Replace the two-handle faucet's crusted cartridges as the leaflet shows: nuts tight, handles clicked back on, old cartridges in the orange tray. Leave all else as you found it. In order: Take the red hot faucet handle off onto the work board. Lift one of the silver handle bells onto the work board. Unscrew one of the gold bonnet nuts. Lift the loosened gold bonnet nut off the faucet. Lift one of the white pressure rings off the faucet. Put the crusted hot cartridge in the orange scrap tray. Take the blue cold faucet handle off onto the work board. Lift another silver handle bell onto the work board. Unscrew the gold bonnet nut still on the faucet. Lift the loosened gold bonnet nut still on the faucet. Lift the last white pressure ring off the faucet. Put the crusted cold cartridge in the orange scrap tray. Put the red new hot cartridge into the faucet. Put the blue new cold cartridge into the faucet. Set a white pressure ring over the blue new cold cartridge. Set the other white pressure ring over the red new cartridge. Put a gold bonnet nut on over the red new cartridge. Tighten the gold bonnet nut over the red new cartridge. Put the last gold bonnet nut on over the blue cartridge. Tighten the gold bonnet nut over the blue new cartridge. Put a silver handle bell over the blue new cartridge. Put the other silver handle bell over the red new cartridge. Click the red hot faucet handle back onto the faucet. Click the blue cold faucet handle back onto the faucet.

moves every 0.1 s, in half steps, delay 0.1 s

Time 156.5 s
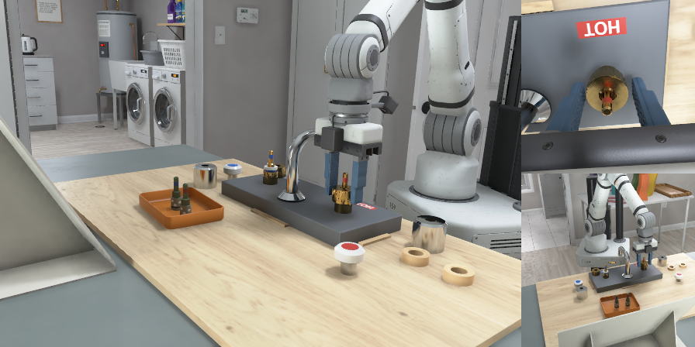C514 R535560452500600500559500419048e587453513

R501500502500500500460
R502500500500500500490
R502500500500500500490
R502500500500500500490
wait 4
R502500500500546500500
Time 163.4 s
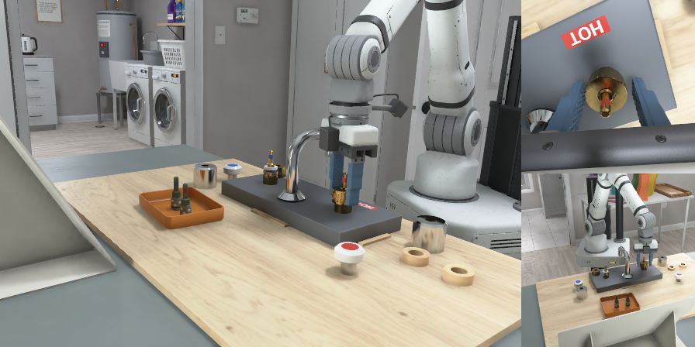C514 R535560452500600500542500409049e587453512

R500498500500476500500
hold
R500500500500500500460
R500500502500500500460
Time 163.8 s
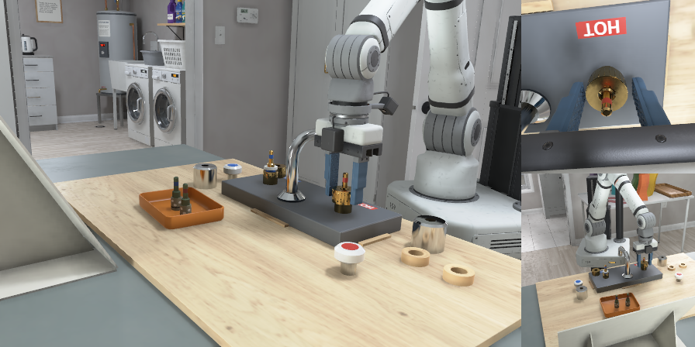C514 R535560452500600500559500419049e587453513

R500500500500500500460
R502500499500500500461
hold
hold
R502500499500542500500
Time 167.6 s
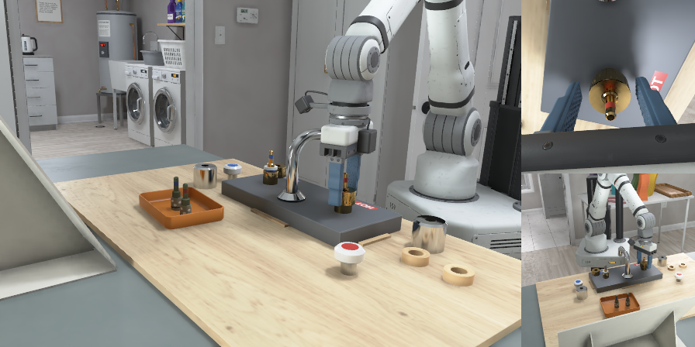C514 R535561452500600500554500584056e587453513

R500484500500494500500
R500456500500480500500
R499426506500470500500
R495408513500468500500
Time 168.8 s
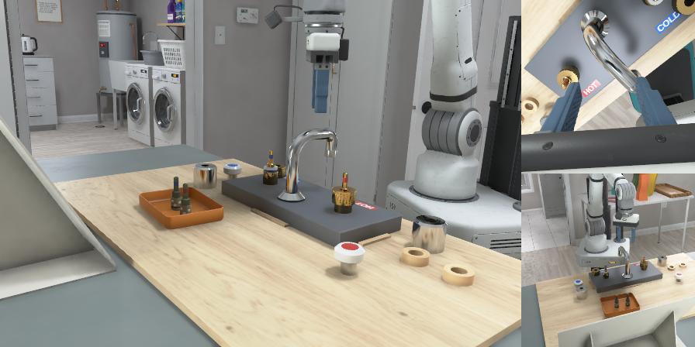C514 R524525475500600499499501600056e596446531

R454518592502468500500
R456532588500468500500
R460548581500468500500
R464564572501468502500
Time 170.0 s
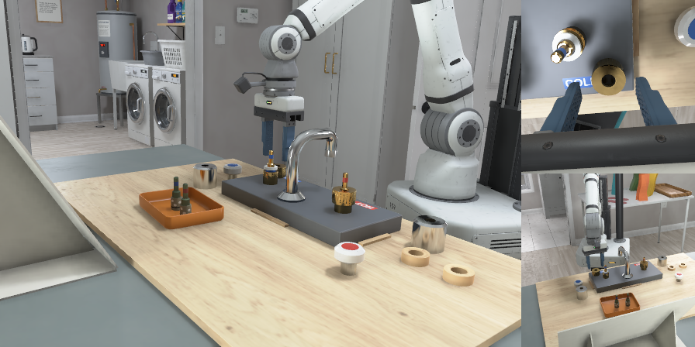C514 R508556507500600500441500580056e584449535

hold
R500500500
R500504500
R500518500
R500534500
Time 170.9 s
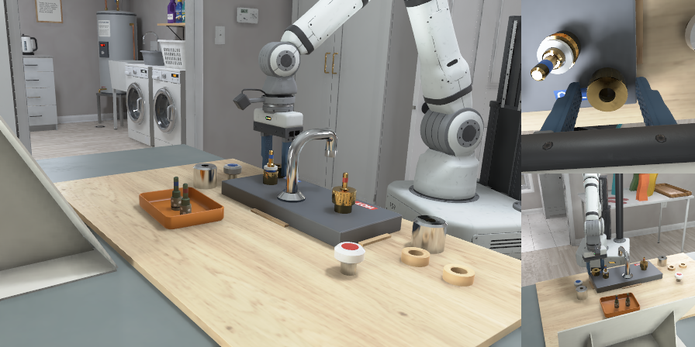C514 R508564507500600500441500581056e580451533

hold
R500500500500500500460
R500500500500500500460
R500500500500500500460
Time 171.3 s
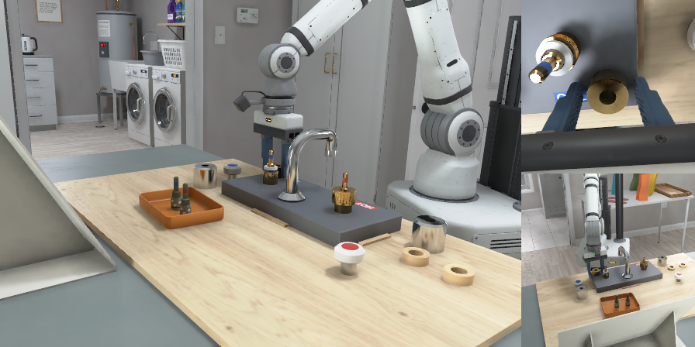C514 R508565507500600500441500581049e579451533

R500498500500500500460
R500498500500500500490
R500500500500500502490
R500500500500500502490
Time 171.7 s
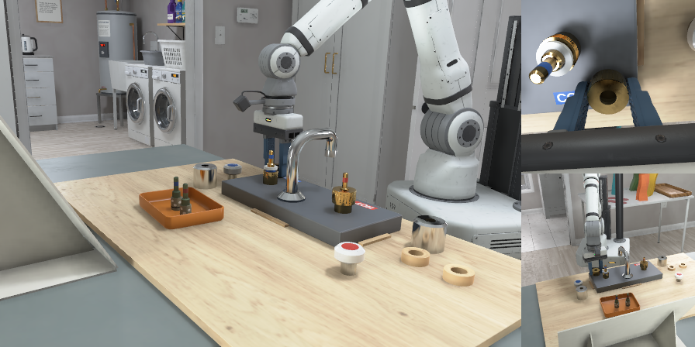C514 R508564507500600500441500581039e579451533

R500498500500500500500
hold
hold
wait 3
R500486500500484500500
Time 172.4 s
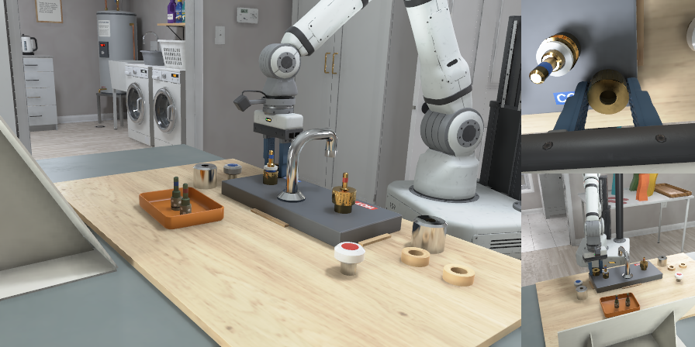C514 R508564507500600500441500581039e579451533

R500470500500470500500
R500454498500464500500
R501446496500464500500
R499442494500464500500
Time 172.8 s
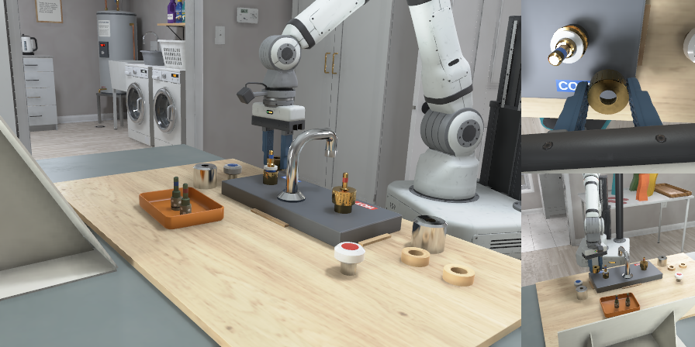C514 R508559507500600500427500569039e582450534

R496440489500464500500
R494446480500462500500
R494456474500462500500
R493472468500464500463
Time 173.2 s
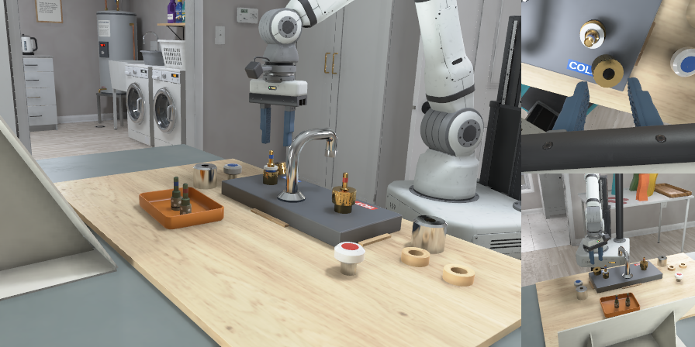C514 R508547504500600500411500546037e587448535

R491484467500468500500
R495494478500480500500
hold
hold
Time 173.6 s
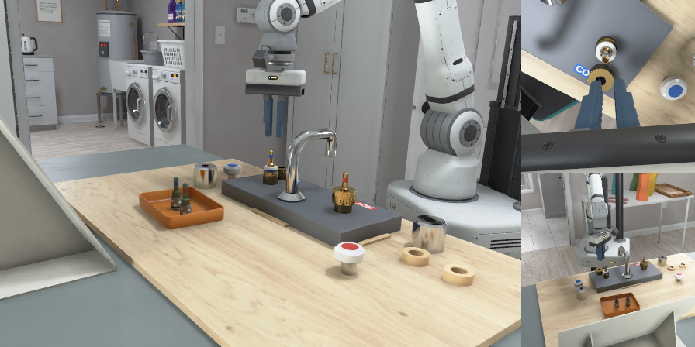C514 R506542498499600500403499526007e586448533

R503496503500500500540
R508498508500498498540
R516526518500498500540
R521558524500498500540
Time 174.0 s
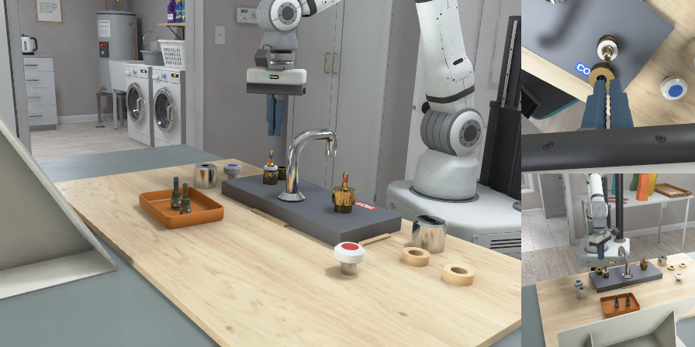C514 R507542499500600500403500525008e586448533

R518564521500500500539
R513554515500500500500
R506532508
hold
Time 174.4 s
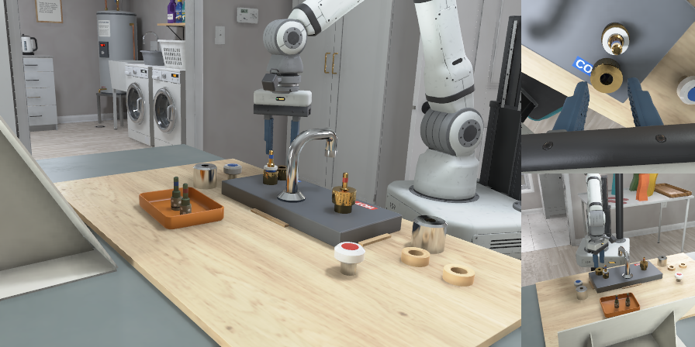C514 R511554503500600500403500524044e585448534

hold
hold
R502518500
R502536500
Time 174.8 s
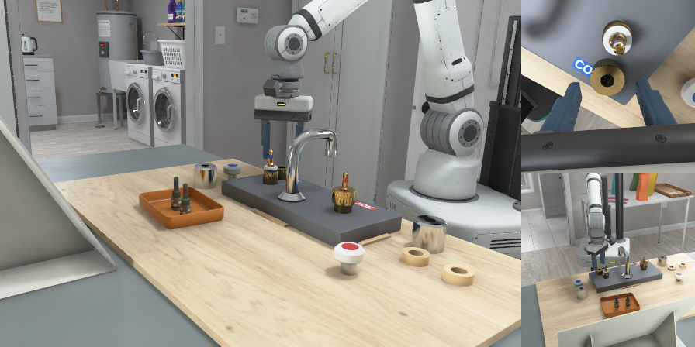C514 R511555504500600500403500524056e585449534

R500542500
R500536500
R500522500
R500508500
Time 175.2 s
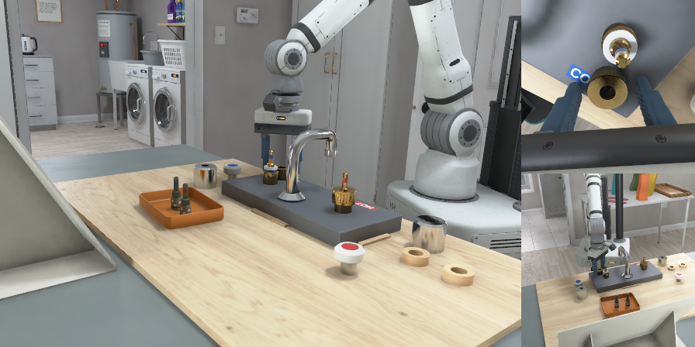C514 R511563504500600500403500524056e581450532

hold
R502498500500500500460
R500498500500500500460
R500500500500500500460
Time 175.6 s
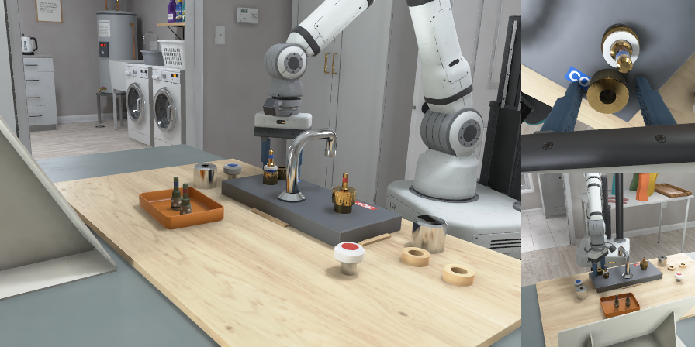C514 R511564504500600500403500524051e581450532

R500500500500500500460
R500500500500500500461
hold
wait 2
R500470500498492500500
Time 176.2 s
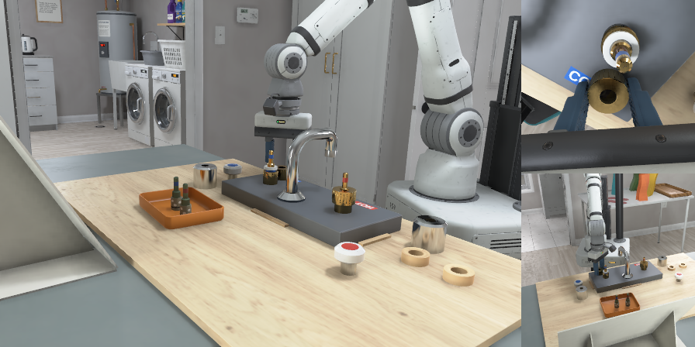C514 R511564504500600500403500524039e581450532

R499438498498484500500
R496414491500482500500
R490410481500482500500
R481428469500482500500
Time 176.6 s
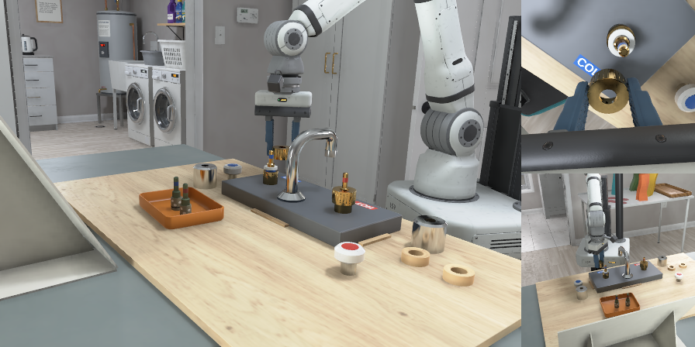C514 R510551502500600500401500513039e586448534

R475456459500484500500
R474490461500484500500
R481508469500484500500
R492510484500490500500
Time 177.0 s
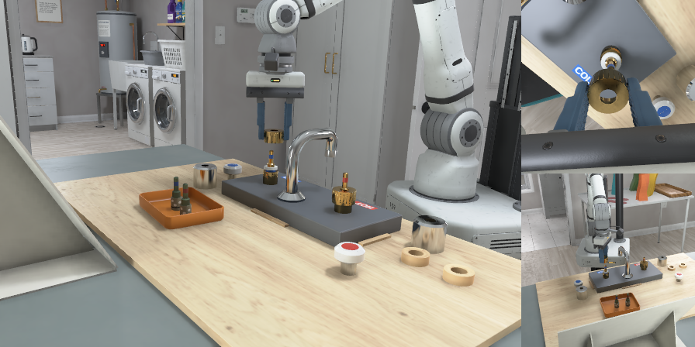C514 R505544494500600500400500501039e584449532

R497504495500496500500
hold
hold
R500516500
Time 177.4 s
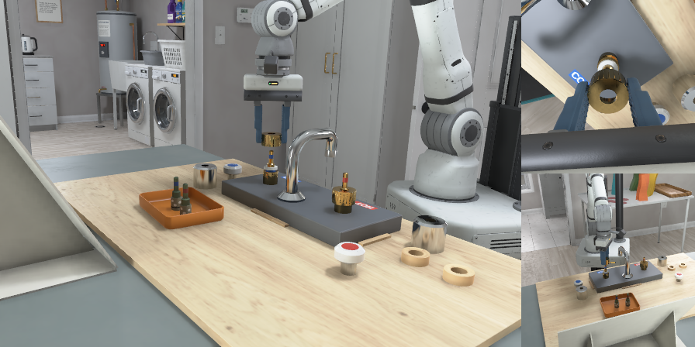C514 R505545493500600500400500498039e582450530

R500532500
R500542500
R500540500
R502536500
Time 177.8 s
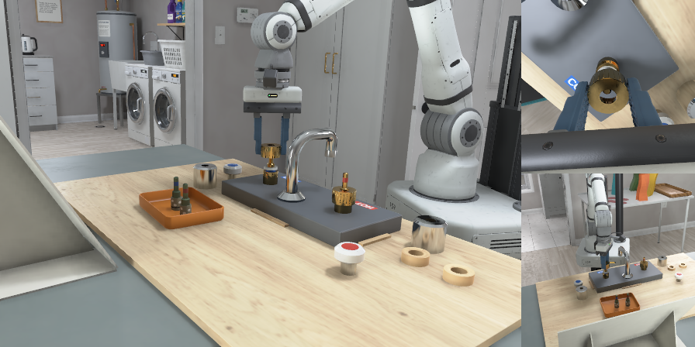C514 R505551493500600500400500498039e580451529

R500530500
R500526500
R500524500
R502514500
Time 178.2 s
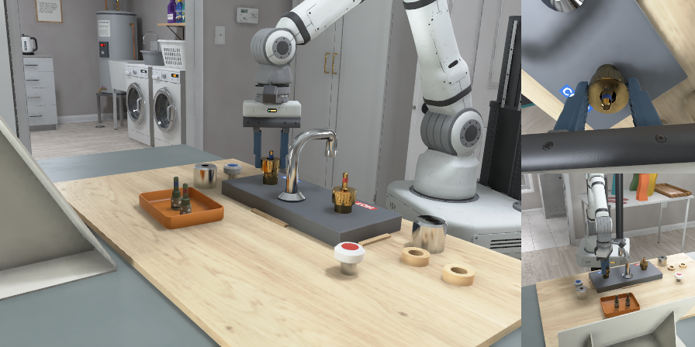C514 R505558493500600500400500498039e578452528

hold
hold
R498500500500544500500
R498500500500590500500
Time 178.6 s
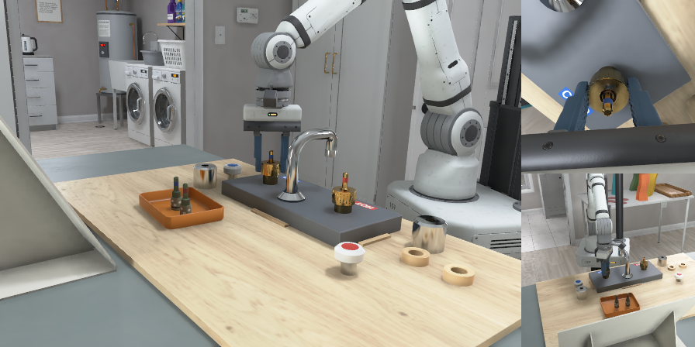C514 R505559493500600500400500501039e577453528

R498500501500608500500
R498500501502610500500
R498500501502610500500
R498500501502610500500
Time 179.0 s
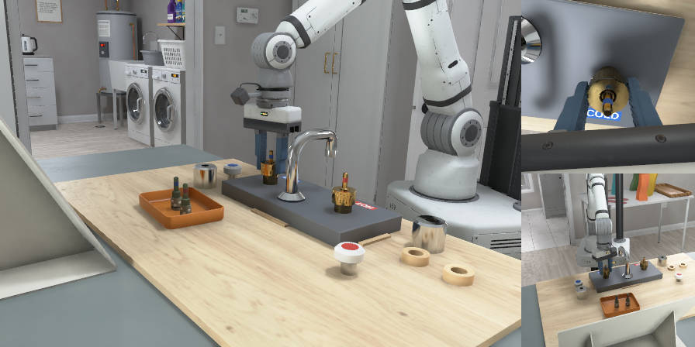C514 R505559493500600500430500572039e577453528

R498500501502612500500
R498500501502612500500
R498500501502610500500
R498500501502610499500
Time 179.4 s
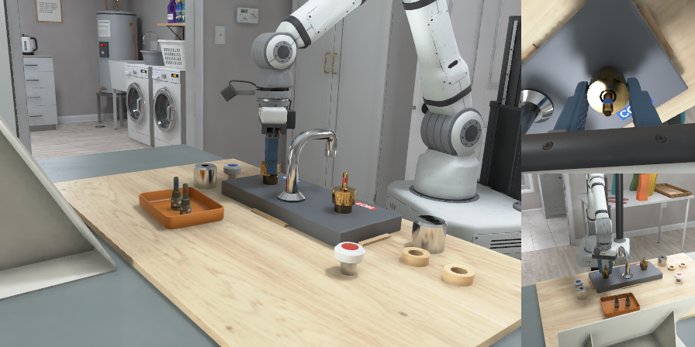C514 R505559493500600499505501600039e577452528

R500500502502610499500
R500500502502610499500
R500500502502610499500
R500500502502610499500
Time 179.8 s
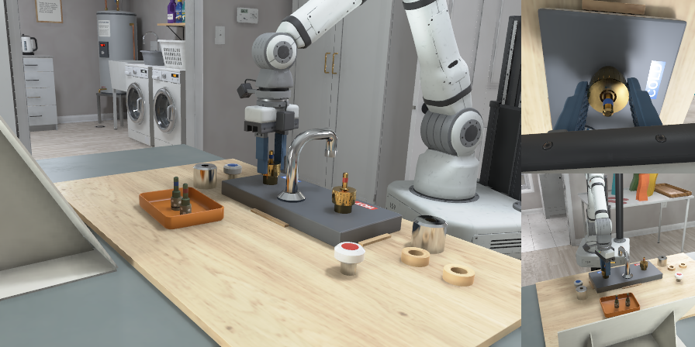C514 R505559493499600499576501565039e577452528

R500500502502610499500
R500500502503610497500
R500500502503610497500
R500500502503610497500
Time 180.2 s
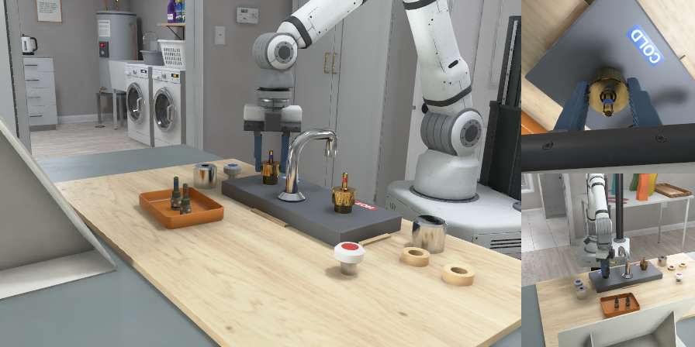C514 R505559493499600499599501490039e578452528

R500500502500610498500
R500500500500602498510
R500500500500564498500
R500500500500524498500
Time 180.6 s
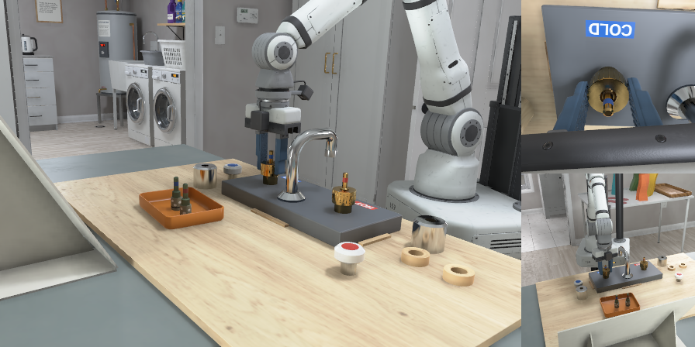C514 R505560493499600500565501424044e577452528

R500500500
R500500500500492500500
R500500500498452500500
R500500500498412500500
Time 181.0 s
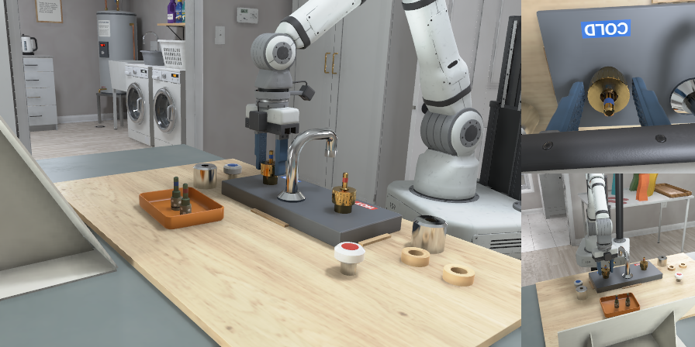C514 R505560493500600500567500425049e577453528

R500500500500392500500
R500500500500388500500
R500498500498388500500
R500498502498388500500
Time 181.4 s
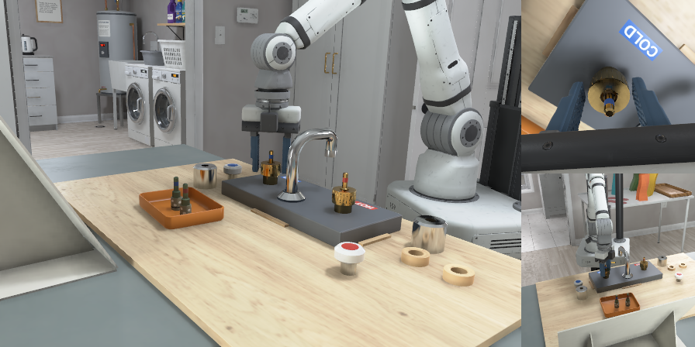C514 R505560493500600500600500495049e577453527

R500500500498388500500
R502500500500388500500
R500500500500388500500
R500498500498388500500
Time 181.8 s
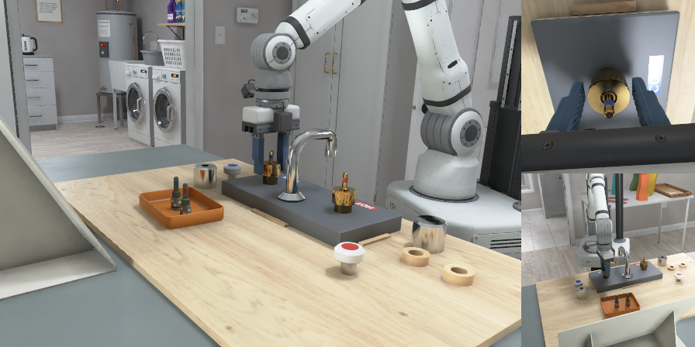C514 R505560493500600500571500570049e577453528

R500500500498388500500
R500500500498388500500
R500500500500388500500
R500500500500388500500
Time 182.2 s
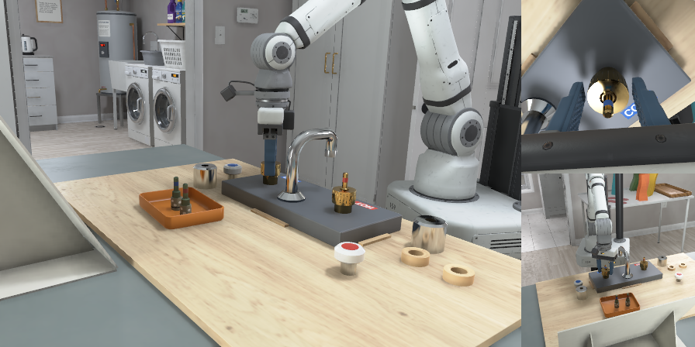C514 R505560493500600500506500600049e577453528

R502498500498388500500
R502498500498388500500
R500500500500388502500
R500500500500386502500
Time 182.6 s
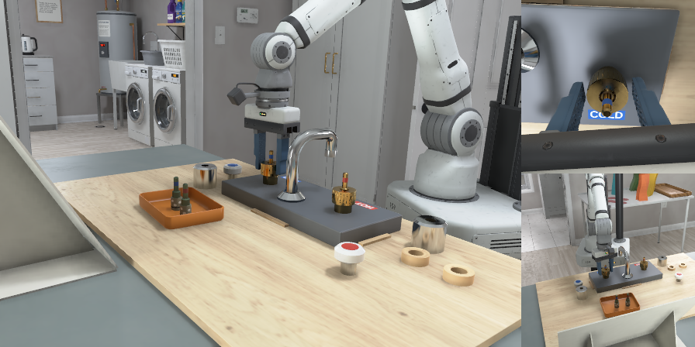C514 R505559493500600500423500564049e577453528

R500500500498386500500
R500498500498388500500
R500500500500388500500
R500500500500388500500
